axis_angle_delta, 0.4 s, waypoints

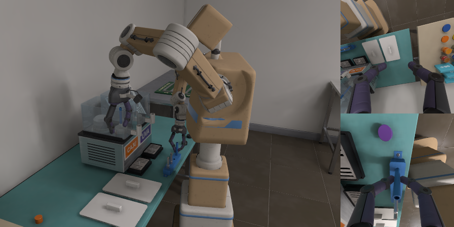R 173 -268 72, 6 20 -98, -97 25 -1, 9, tips 0 -13 146, 0 12 146. L 347 330 474, 8 -4 -100, 42 91 0, 48, tips 0 33 146, 0 -32 146. Base. Camera 106 1172 868, 7 -93 -37, -100 -9 3

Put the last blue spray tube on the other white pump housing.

right position: 0.2 0.1 4.9; gripper: 0.0; thumb: 0.0 0.3 -0.1; index: 0.0 -0.5 -0.2
left position: 0.0 0.0 0.0; gripper: 4.9; thumb: 0.0 0.0 -0.1; index: 0.0 0.0 0.0
